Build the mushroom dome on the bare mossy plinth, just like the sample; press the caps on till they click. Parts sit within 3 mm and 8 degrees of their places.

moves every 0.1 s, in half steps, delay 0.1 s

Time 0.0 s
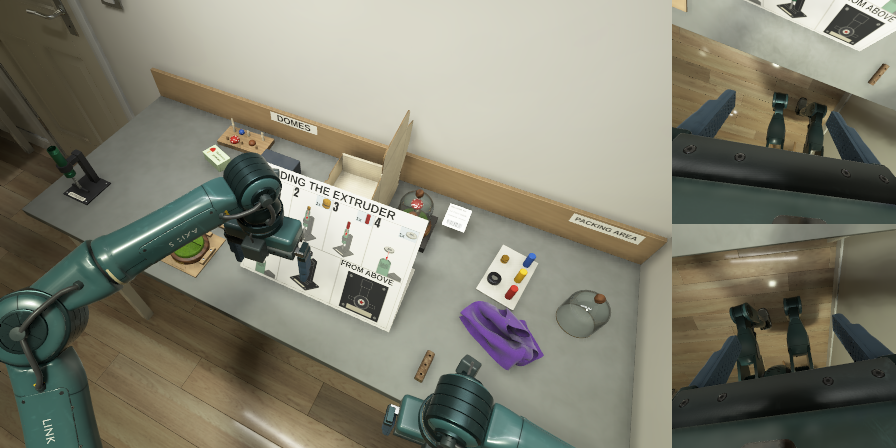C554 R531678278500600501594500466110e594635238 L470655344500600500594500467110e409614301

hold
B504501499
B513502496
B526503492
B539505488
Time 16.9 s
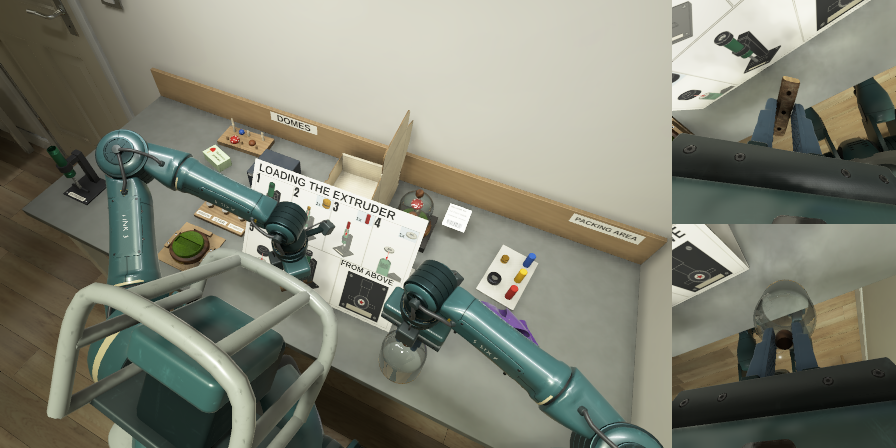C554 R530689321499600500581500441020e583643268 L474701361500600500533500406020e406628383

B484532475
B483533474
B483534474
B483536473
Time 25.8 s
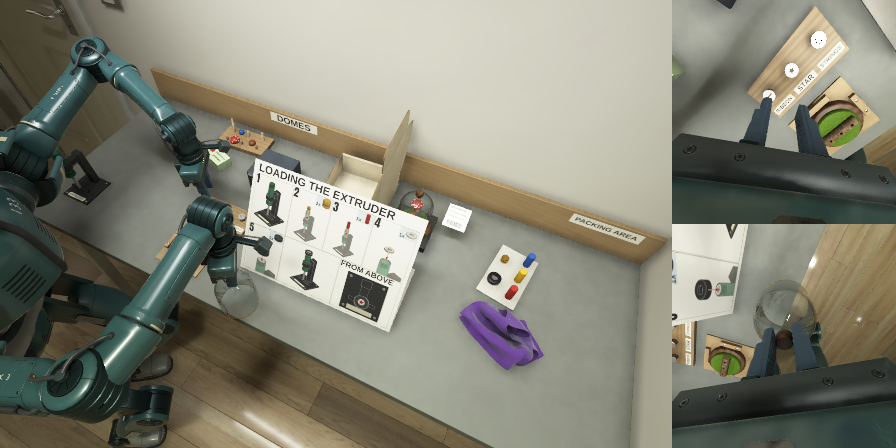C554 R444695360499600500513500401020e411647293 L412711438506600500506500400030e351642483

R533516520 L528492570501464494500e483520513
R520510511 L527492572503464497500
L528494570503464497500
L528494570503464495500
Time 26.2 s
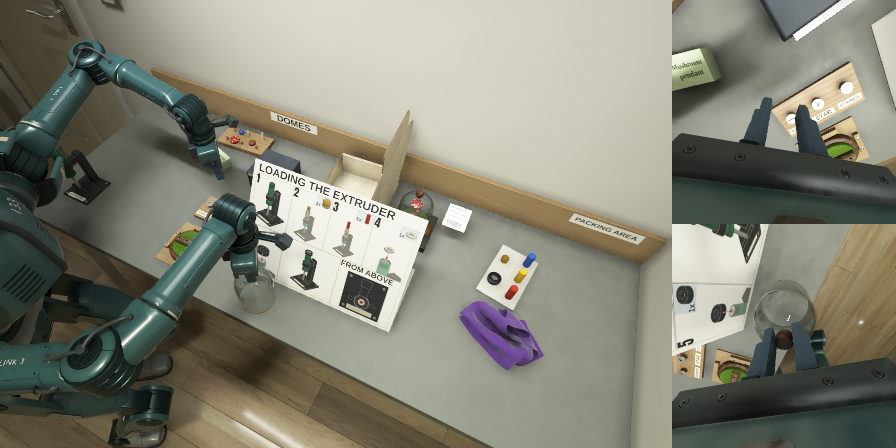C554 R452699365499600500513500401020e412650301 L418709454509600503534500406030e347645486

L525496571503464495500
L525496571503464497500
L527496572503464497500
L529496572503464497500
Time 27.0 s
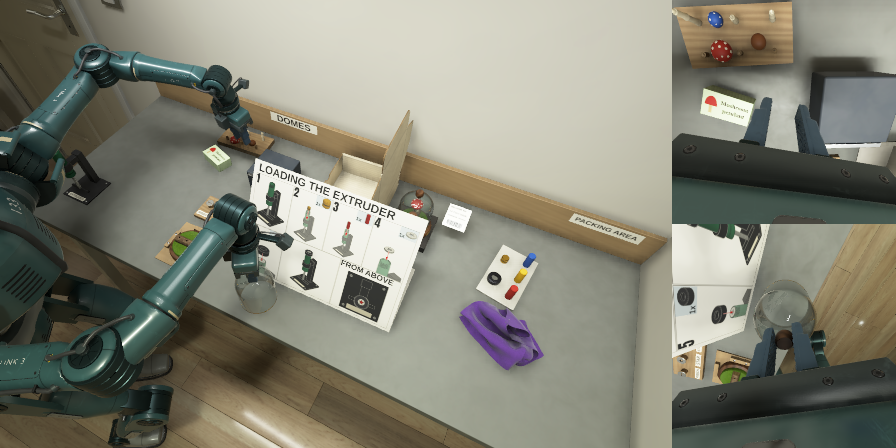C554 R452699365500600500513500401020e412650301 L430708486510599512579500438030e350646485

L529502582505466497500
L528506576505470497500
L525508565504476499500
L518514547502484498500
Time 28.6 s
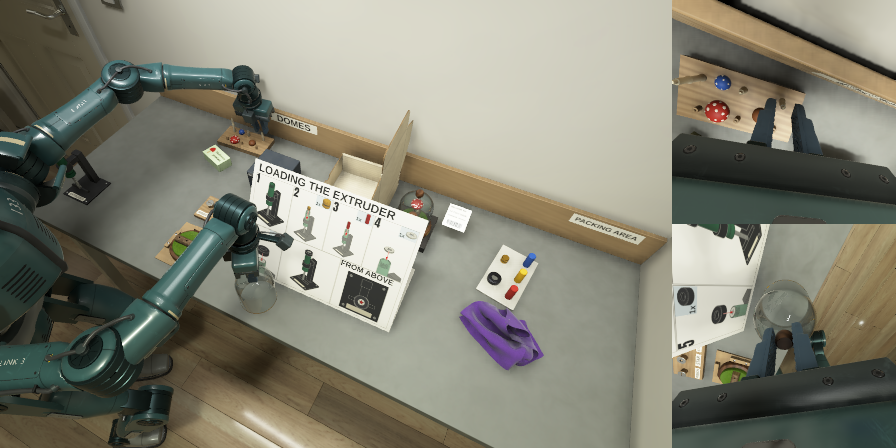C554 R452699365499600500513500401020e412650301 L439723510507598519594500467021e364654479

L500534500
L500522500
L500510500
hold
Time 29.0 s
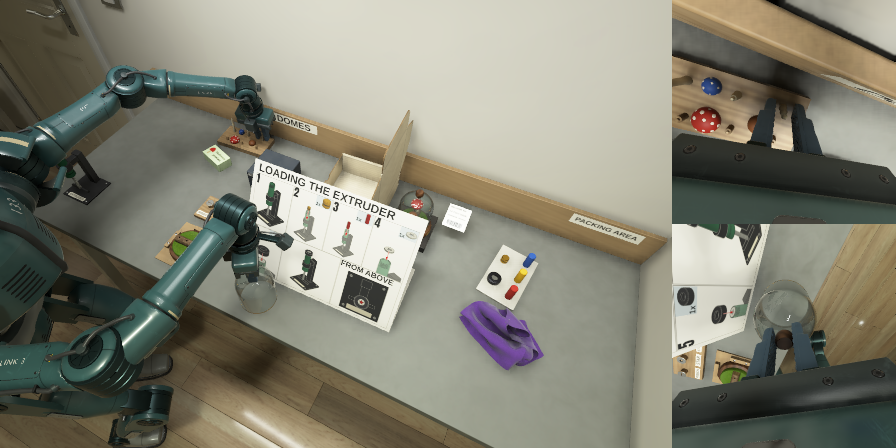C554 R452699365499600500513500401020e412650301 L439729510507598519594500467021e365657479

hold
L500500500500500500480
hold
hold
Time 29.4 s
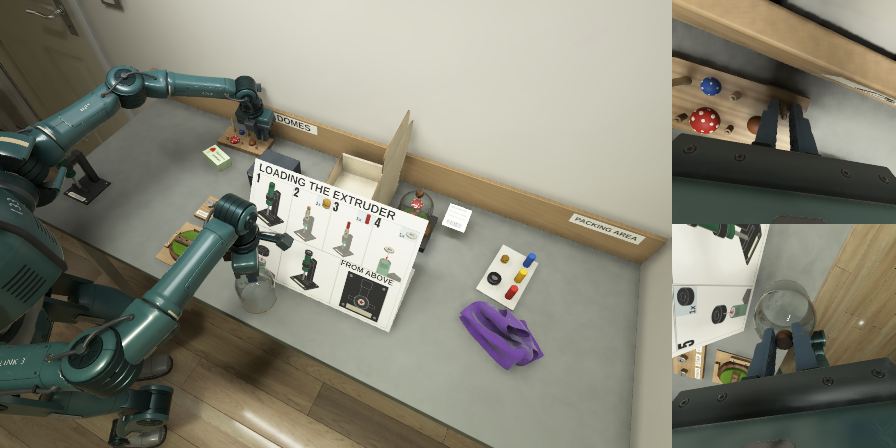C554 R452699364499600500513500401020e412650301 L439729510507598519594500467010e365658479

hold
L500498500
L500484500
L500466500
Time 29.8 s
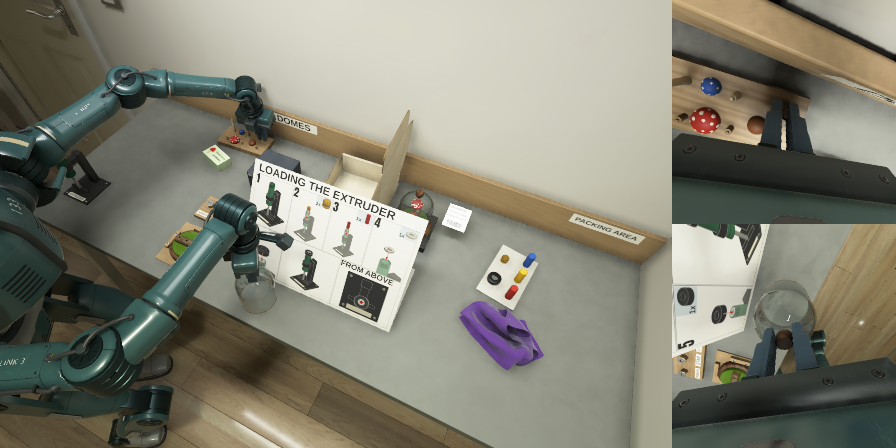C554 R452699365499600500513500401020e412650301 L439729510507598519594500467007e365658479

L498450498
L495440493500498500500
L489444477500490500500
L479458456500482502500
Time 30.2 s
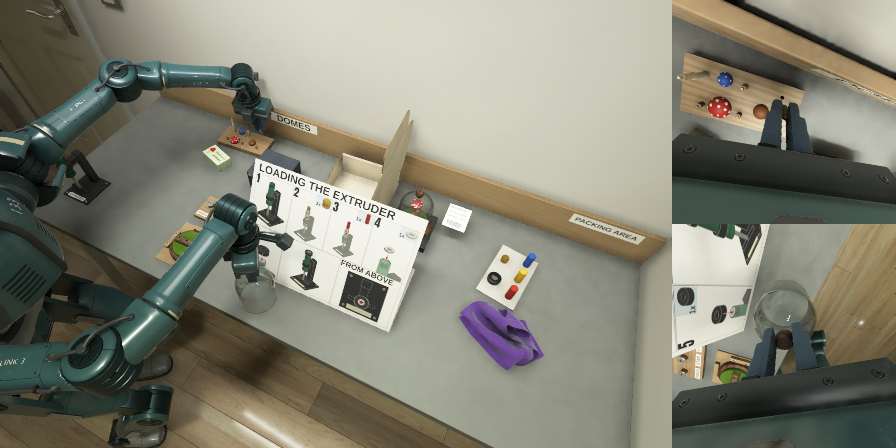C554 R452699364499600500513500401020e412650301 L439717509507598520595499469007e363653479

L469468436500476502500
L462472420500470500500
L460478413500466500500
L460484411500464502500
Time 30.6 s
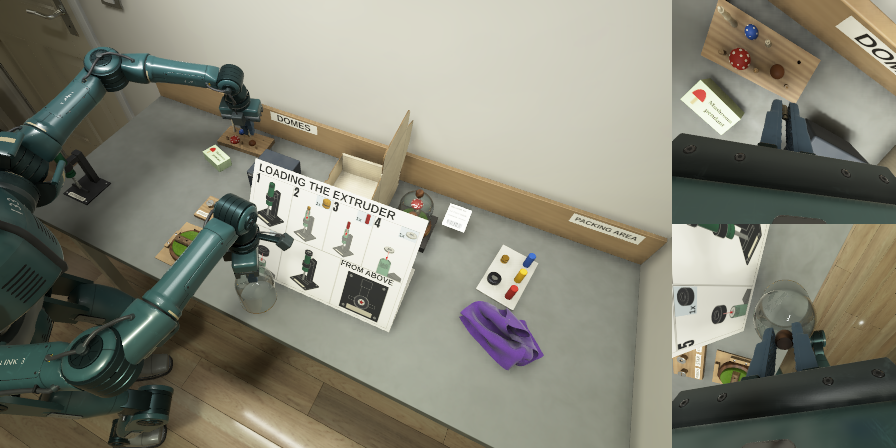C554 R452699364499600500513500401020e412650301 L431710494503598521599499488007e356647482

L462490414498464502500
L463492416498464500500
L463494418498464502500
L465494418498466502500
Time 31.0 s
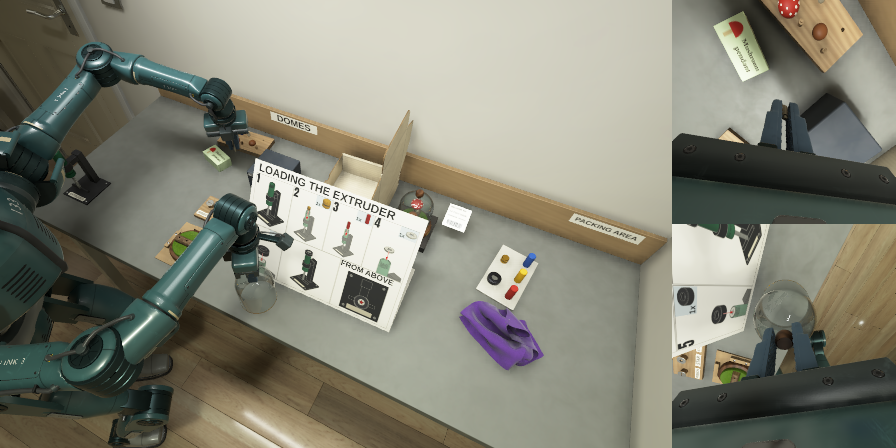C554 R452699365499600500513500401020e412650301 L423708475497598521599499516007e353645483

L465496418500466500500
L464498420500464500500
L464498422500464502500
L464500420498464502500
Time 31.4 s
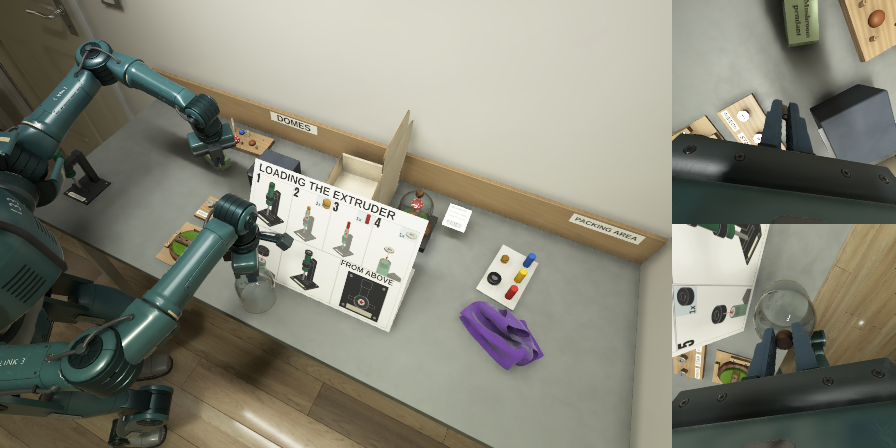C554 R452699364499600500513500401020e412650301 L415707457492598519591500541007e354643482

L465500418498464500500
L465502418500464500500e520482482
L463504416500464500500e525482479
L462504414498464500500e528484475
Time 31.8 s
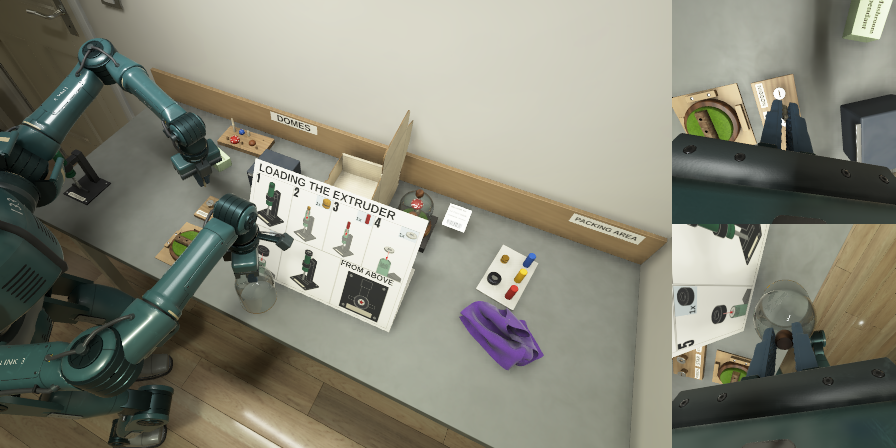C554 R452699365499600500513500401020e412650301 L408707441487598517579500562007e358640479

L460508411498464502500
L462510412500466502500
L463514416500468500500
L468516423498472500500
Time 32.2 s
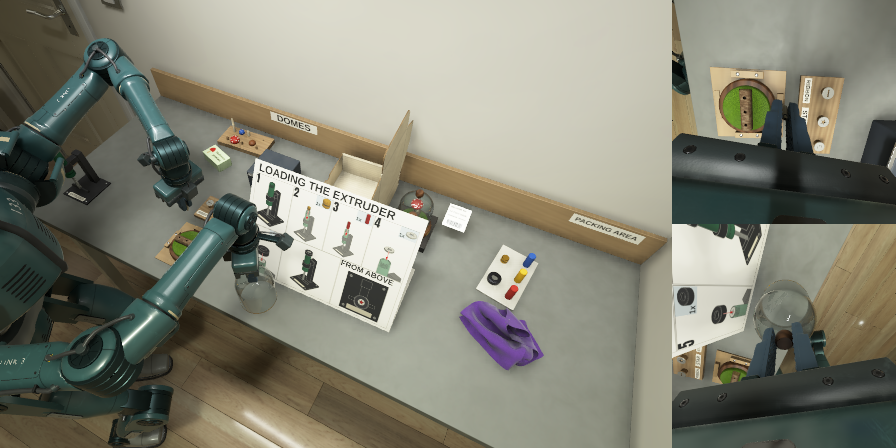C554 R452699364499600500513500401020e412650301 L399709419483598513557500582007e365637473

L476524441498480500500
L484530462500488500500e523500479
L492530482500494500500e515504487
L497526495e509508496
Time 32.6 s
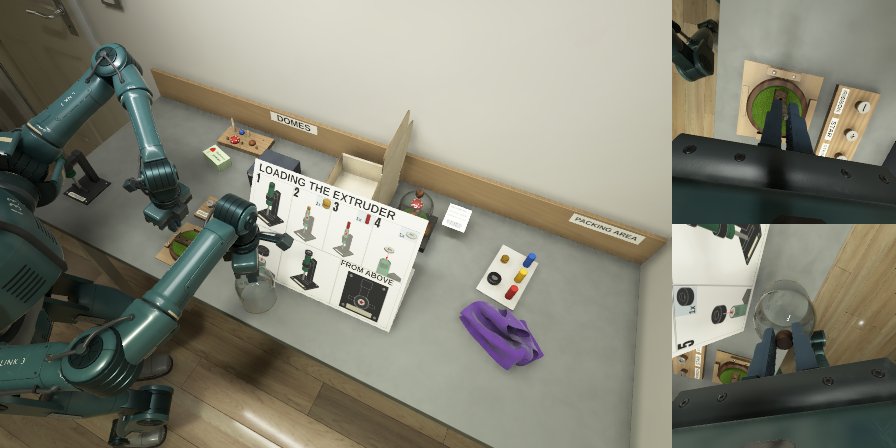C554 R452699364499600500513500401020e412650301 L394715408482598510546499589007e372636467

R500498502 L500516500
hold
L500500500
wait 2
L498504502
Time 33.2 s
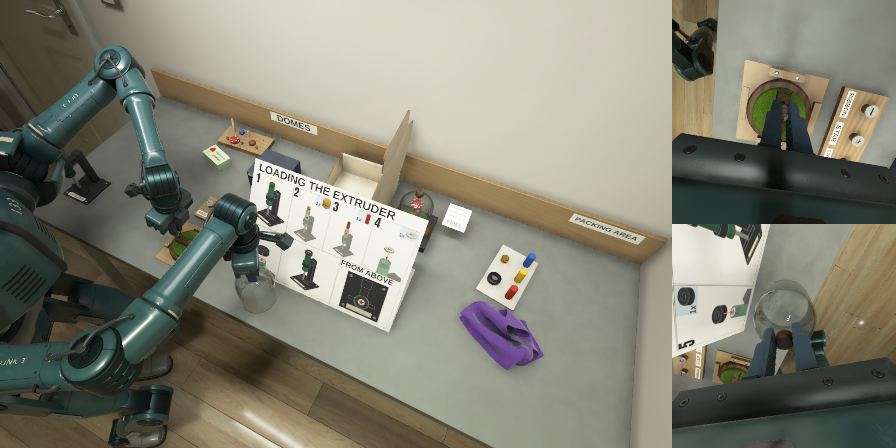C554 R452699365499600500513500401020e412650301 L394717408482598510546500589007e373637466

L495510503
L497512503
L500510500
L500506500
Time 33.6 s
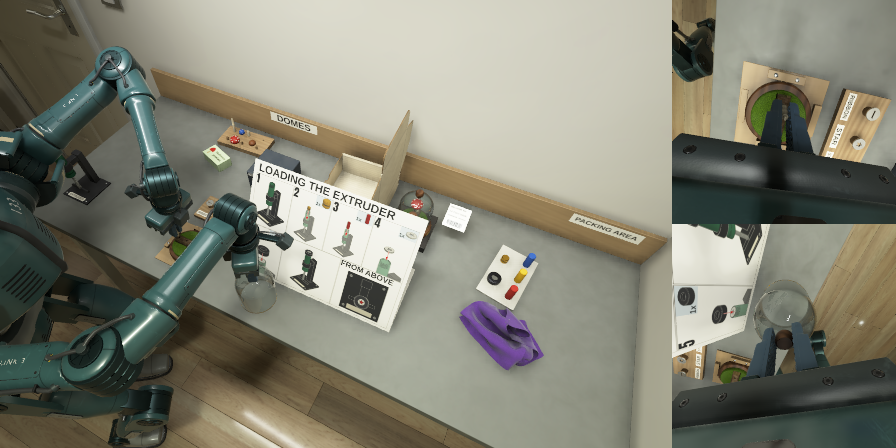C554 R452699365499600500513500401020e412650301 L393719408482598510546500589007e373638467

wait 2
L500500500
hold
L500502500
L500504498
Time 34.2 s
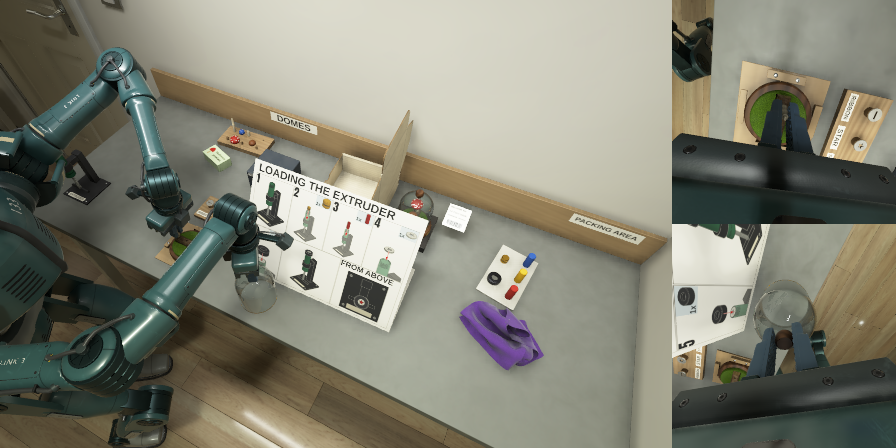C554 R452699365499600500513500401020e412650301 L393720408482598510546500589007e373639466

L500506498
L500506500
L500508500
L500508500
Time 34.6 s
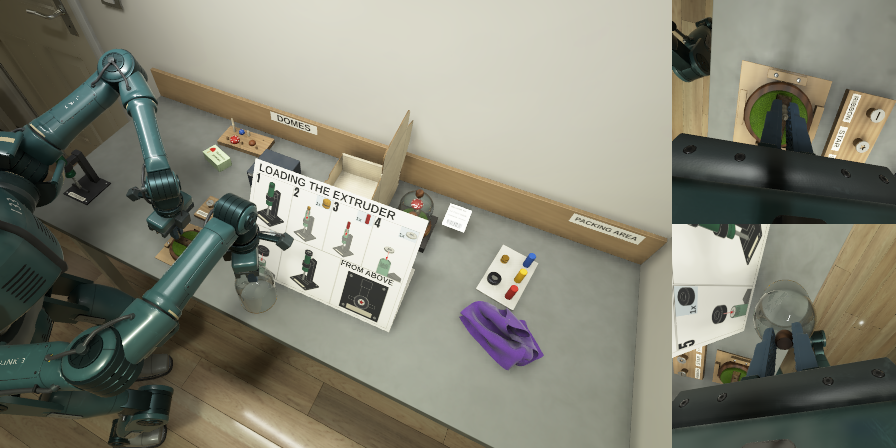C554 R452699365499600500513500401020e412650301 L393721408482598510546500589007e374639466

L500508500
L500508500
L500506500
hold
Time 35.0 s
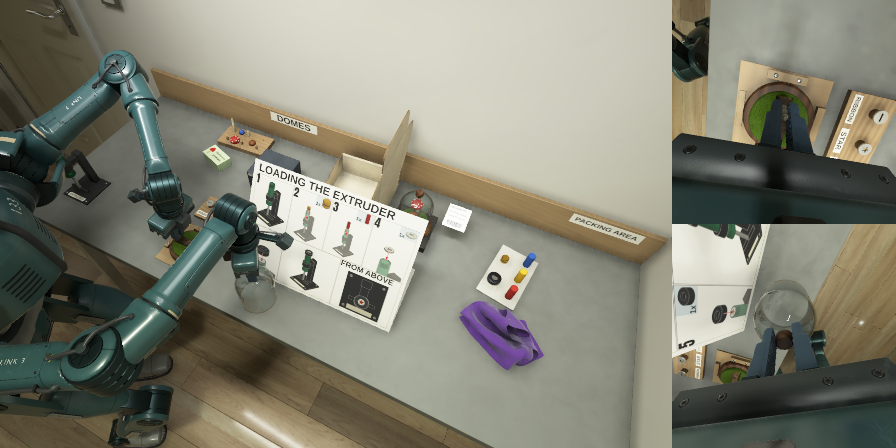C554 R452699365500600500513500401020e412650301 L393723408482598510546500589007e375640466

hold
L500504500498500500513
hold
hold
hold
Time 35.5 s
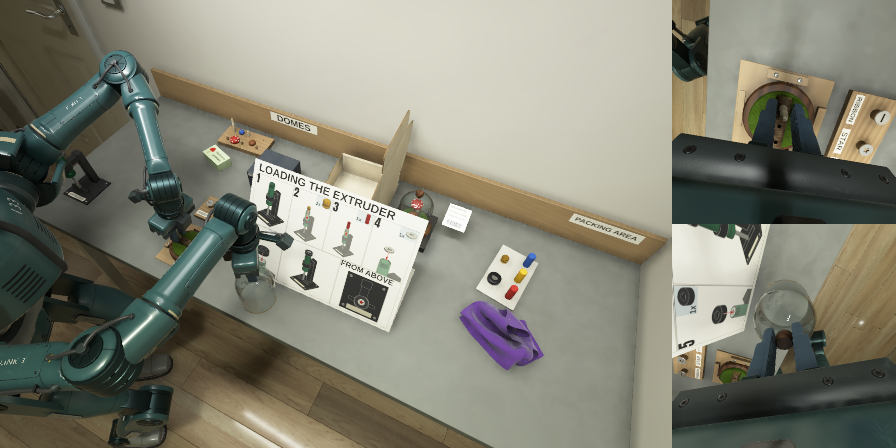C554 R452699365499600500513500401020e412650301 L393723408482598509546500589020e374640466

L498490500
L498474500
L500458502
L501444504
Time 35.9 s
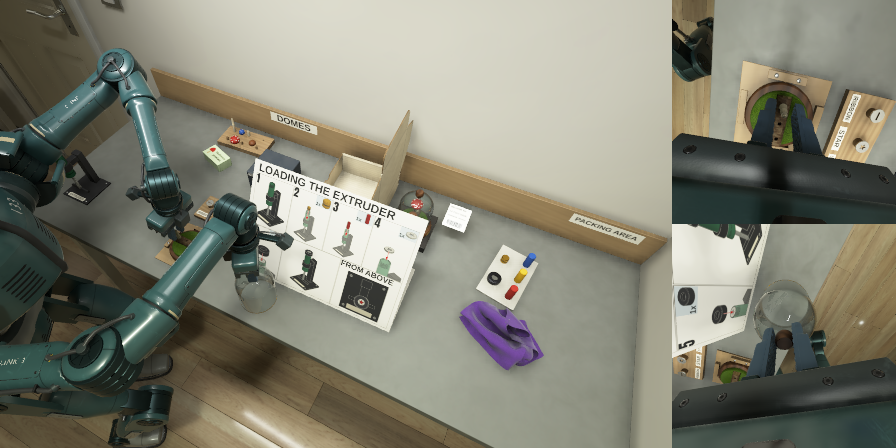C554 R452699365499600500513500401020e412650301 L393721408482598509546500589020e374639467

L504444519502504500500
L507454543502508502500
L511464568500510502500e453494535
L515472587500514502500
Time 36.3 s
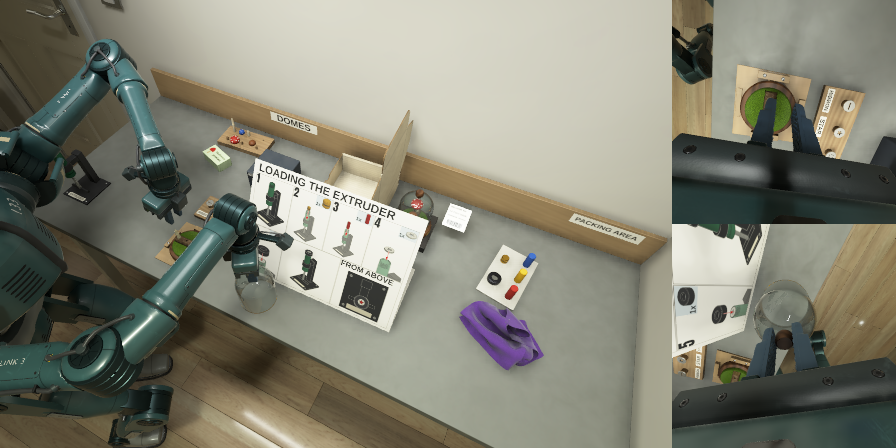C554 R452699365499600500513500401020e412650301 L394708415481598510549500587020e368636470

L517478598502516500500
L518484602502516500500
L518488602502518502500
L518490604503520503500
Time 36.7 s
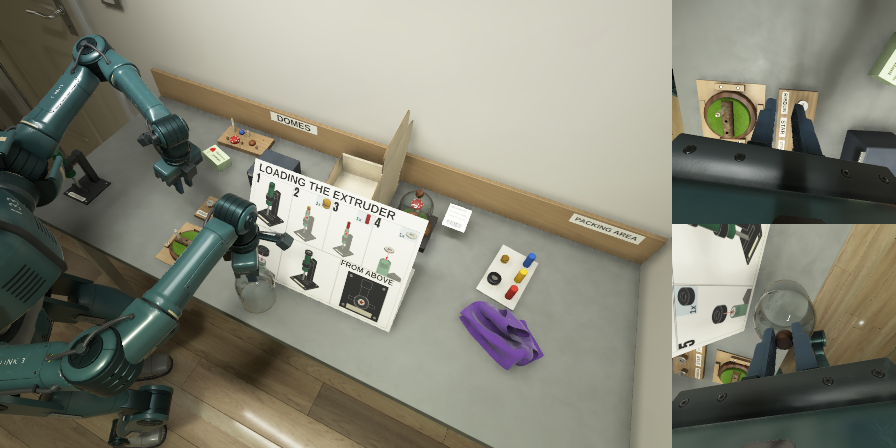C554 R452699365499600500513500401020e412650301 L398704437482598512559501581020e355638480

L518492604504520501500e460514522
L518494604502520500500e463514518
L518496604502520500500e468514515
L520500605504520501500
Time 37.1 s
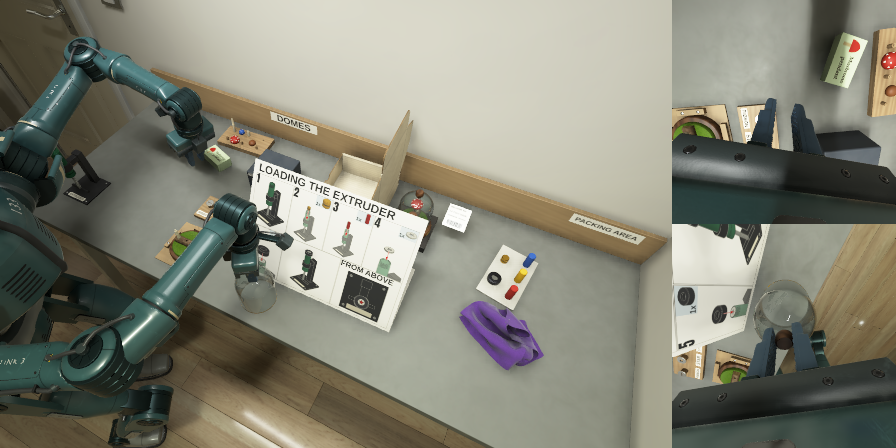C554 R452699365499600500513500401020e412650301 L402702460483597516571501571020e346643486

L520500603504520501500
L520502603502520500500
L520502603502520500500
L520506605504520501500
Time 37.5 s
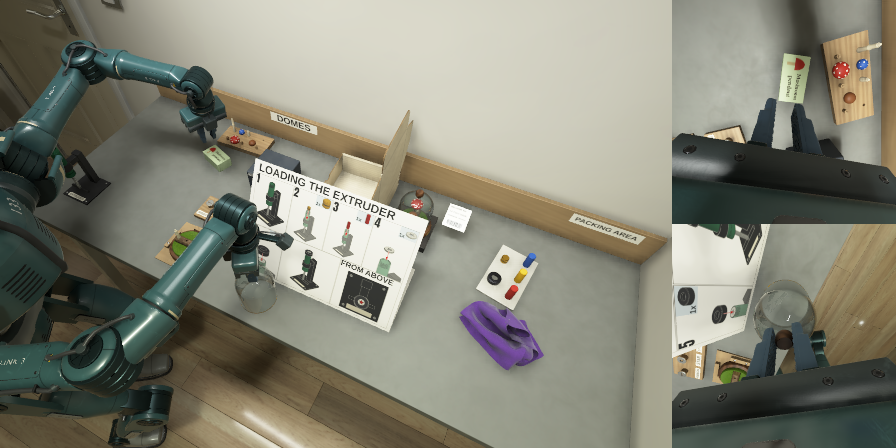C554 R452699365499600500513500401020e412650301 L406702483485597519580501559020e341646488

L520508603504520501500
L520510603502520500500
L521514599502518498500
L521518591504516499500
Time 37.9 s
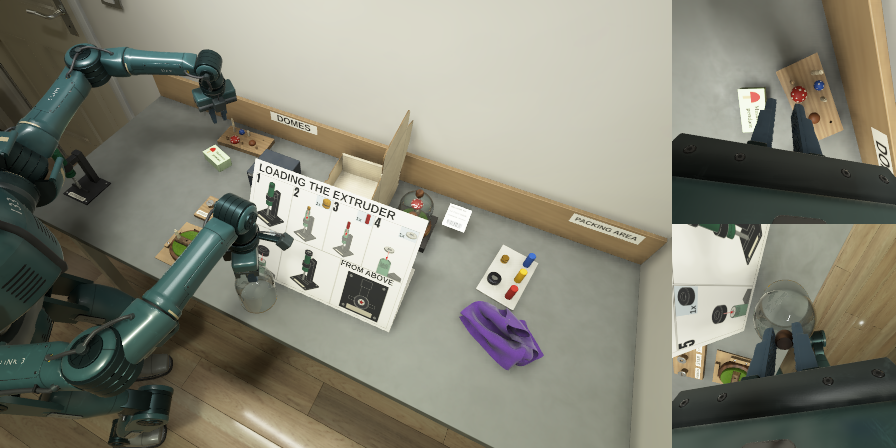C554 R452699365500600500513500401020e412650301 L410704504486597522587501549020e342648488

L518522576504512499500
L514528558502510498500
L510530537
L507528514
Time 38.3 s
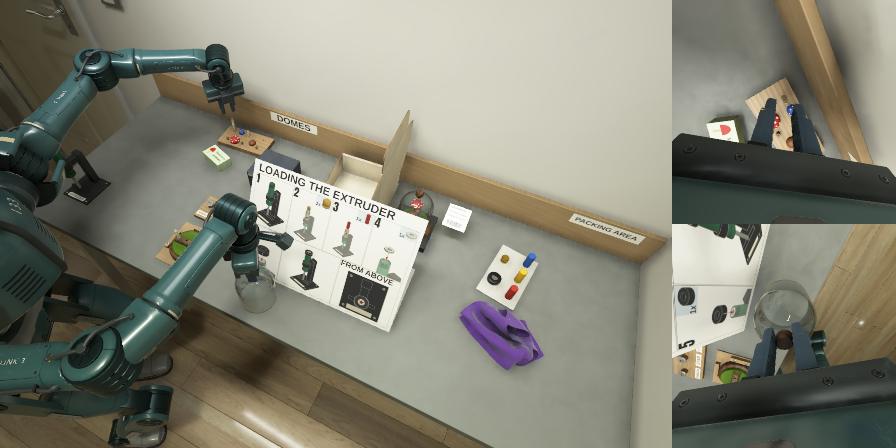C554 R452699365500600500513500401020e412650301 L413710522489596525592500540020e346650487

L503520503
L500508498500502500500
L500502498
hold
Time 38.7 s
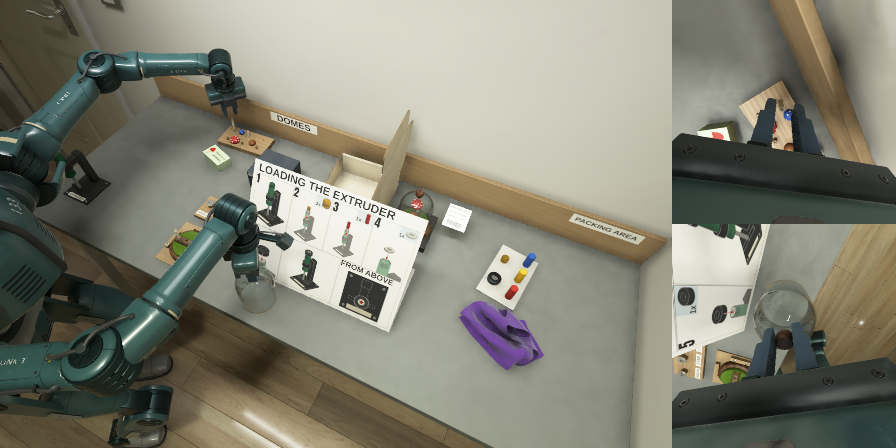C554 R452699365499600500513500401020e412650301 L413713523489596525592500539020e348652487

hold
L500500500
L500502500
L500512500
L500526500
L498540500
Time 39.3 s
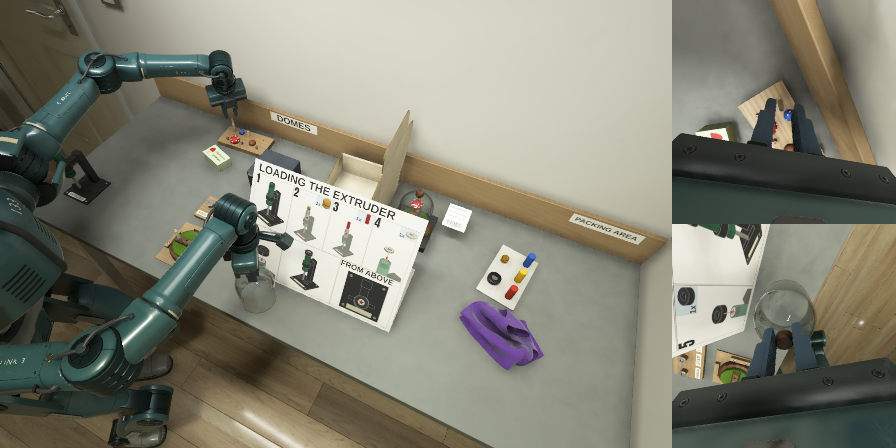C554 R452699365499600500513500401020e412650301 L413715523489596525592500539020e348652487

L498548498
L500546500
L500540500
L500530500
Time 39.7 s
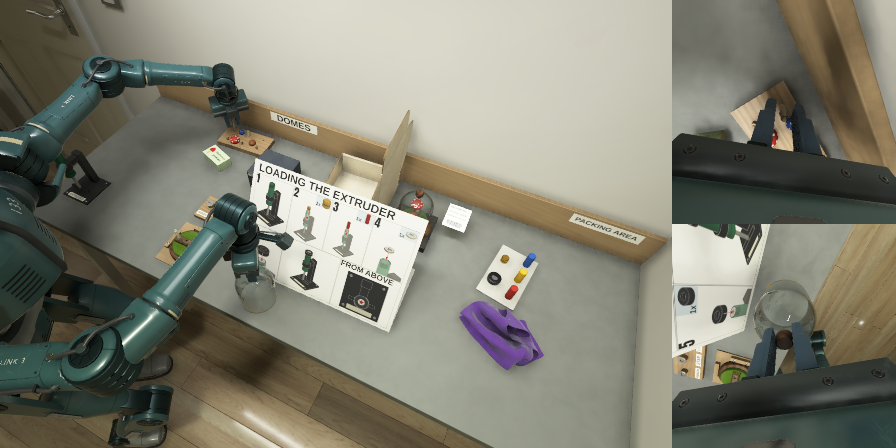C554 R452699365499600500513500401020e412650301 L413725523489596525592500539020e349656487

L500520498
L500510498
hold
hold
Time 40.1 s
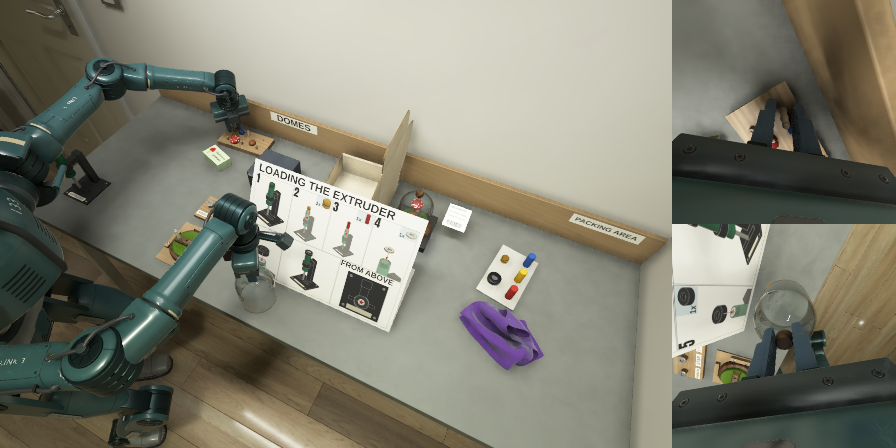C554 R452699365499600500513500401020e412650301 L413729522489596525592500539020e350657487

L500500500500500500480
hold
hold
hold
L500496500
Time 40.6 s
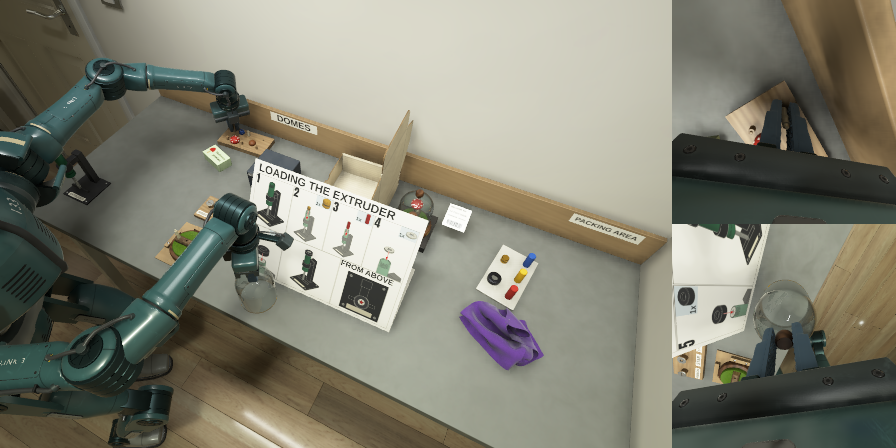C554 R452699365499600500513500401020e412650301 L413729522489596525592500539008e350657487

L500482500
L500466500
L500450500
L497442495500498500500
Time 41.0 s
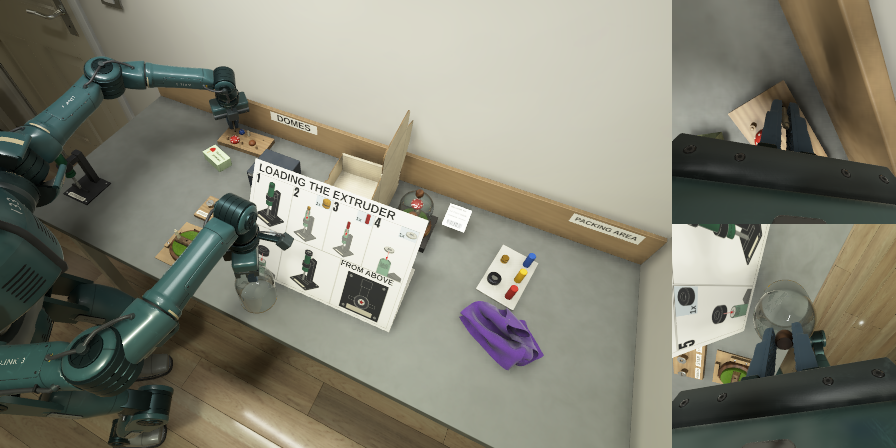C554 R452699365499600500513500401020e412650301 L413725522489596525592500539008e349656487

L495446474500494500500
L492456451500492500500
L490466426500488500500e483484504
L487474409500486502500e487482501
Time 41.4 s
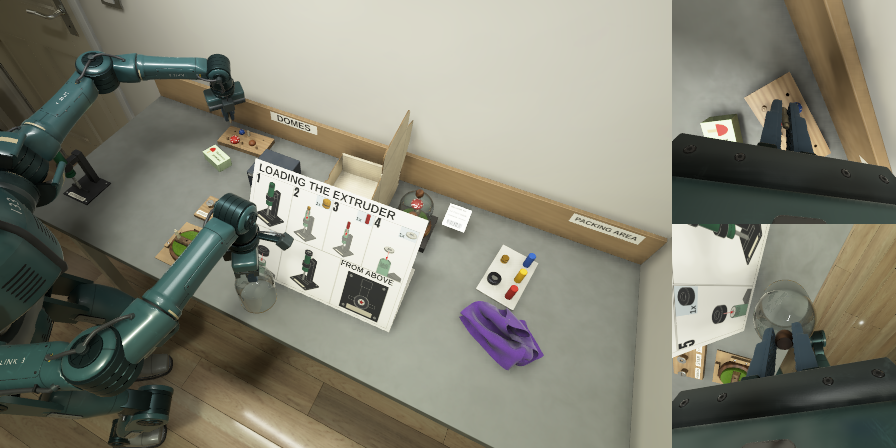C554 R452699365499600500513500401020e412650301 L412714517489596525591500542008e345653488

L487480401500484502500
L486484398500482500500
L486488397498480500500
L486490397498480502500
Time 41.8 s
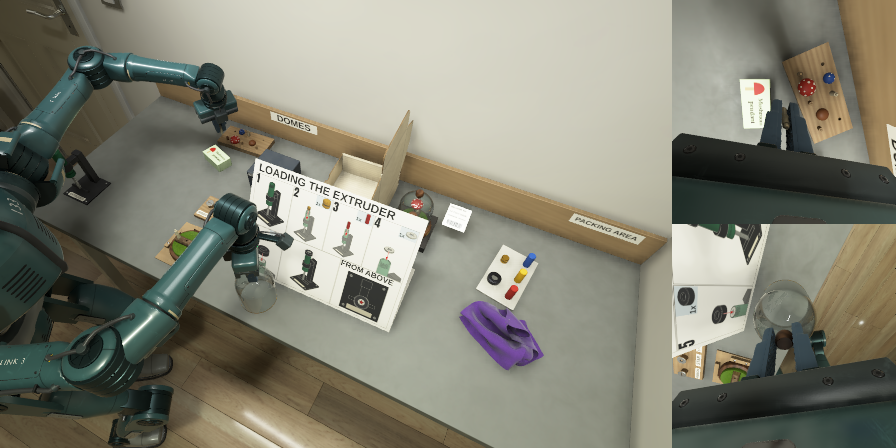C554 R452699365499600500513500401020e412650301 L410709496486596524585499552008e343650488

L489492395498480502500
L487494395498480502500e523482489
L487494395500480500500e528480486
L487496395500480500500e533482483
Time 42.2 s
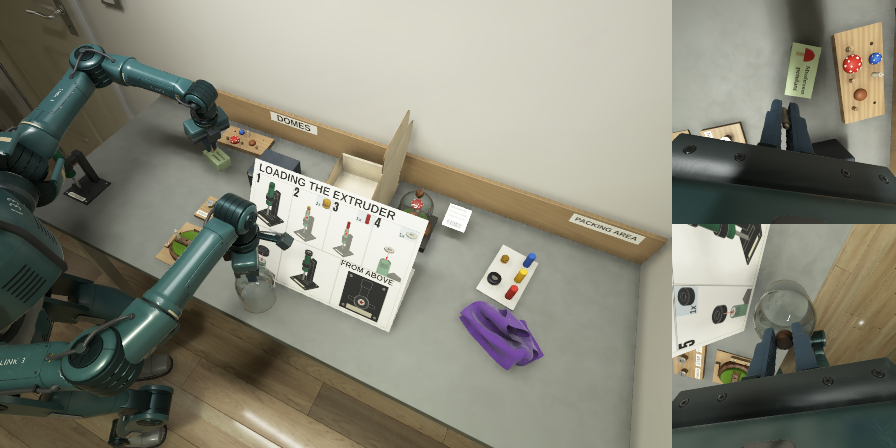C554 R452699365499600500513500401020e412650301 L407707472482596521576500565008e346647487

L486498397498480502500e537484480
L486498397498480500500e540482476
L487500395498480500500
L487502395498482500500
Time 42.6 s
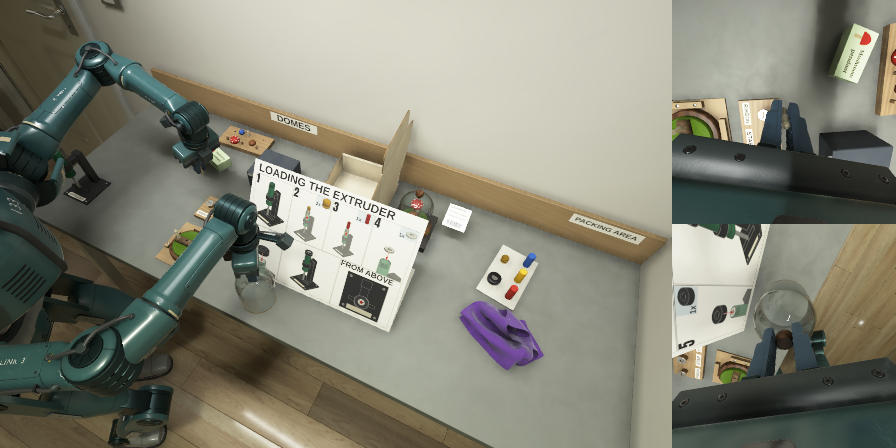C554 R452699365499600500513500401020e412650301 L404706449479596519566500575008e354643482

L486504397500482502500
L486504397500482502500
L487506401498482500500e549482454
L488508405498484500500
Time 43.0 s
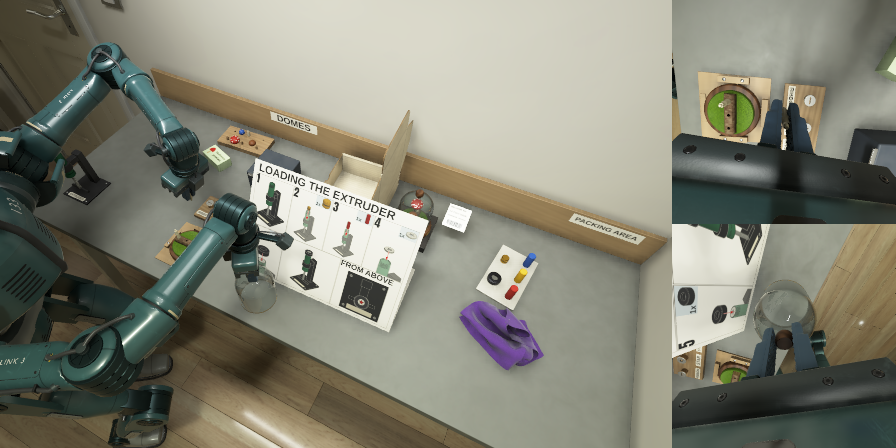C554 R452699365499600500513500401020e412650301 L401706426476596516555500584008e366640474

L491510420498488500500
L494514435498490500500
L495528460
L498540483
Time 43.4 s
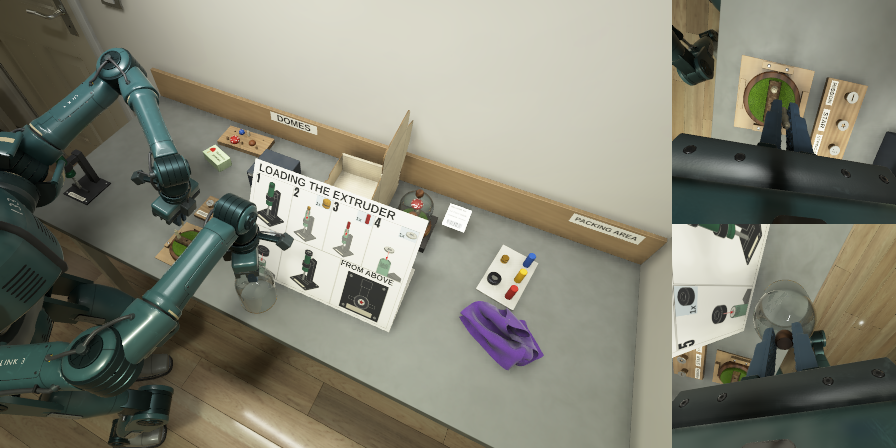C554 R452699365499600500513500401020e412650301 L398709408475596513546500589008e375638464

L499538496
L500528500
L500514500
L500504500
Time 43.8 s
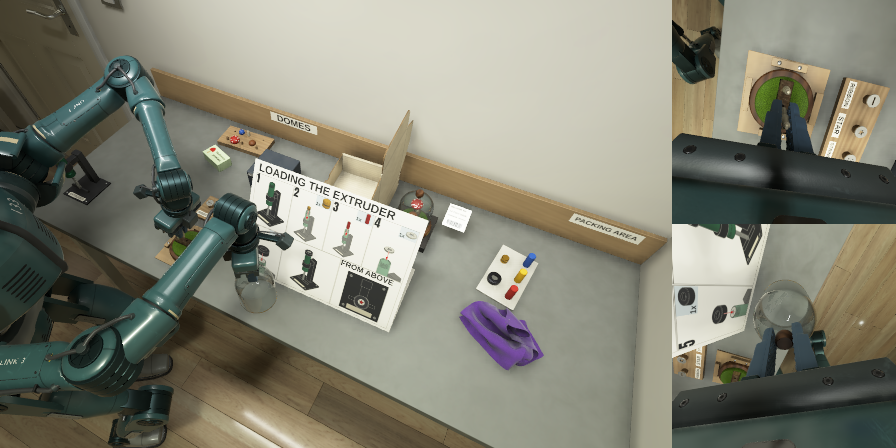C554 R452699365499600500513500401020e412650301 L398716406475596512546501589008e378642463

hold
hold
L502504502
L502510502
L500512502
